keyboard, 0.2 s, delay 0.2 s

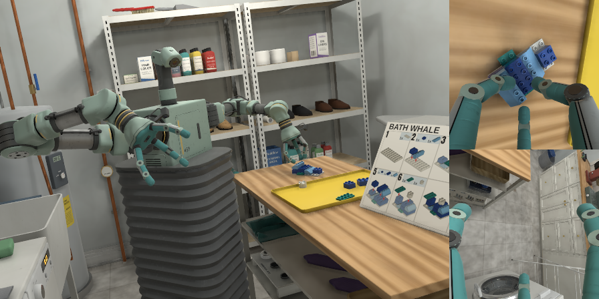R -156 195 964, 69 62 -37, -19 -34 -92, 142, tips 0 -82 147, 71 41 147, -71 41 147. L 293 423 1759, 29 93 -24, 71 -38 -60, 38, tips 0 20 147, 19 -11 147, -34 -20 146. Base. Camera 501, -3 19 98, 99 13 0

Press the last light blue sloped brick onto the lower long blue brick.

L> a1 w1 i2 j3 x11 thumb 0 2 1 index 2 -1 2 middle 6 3 1
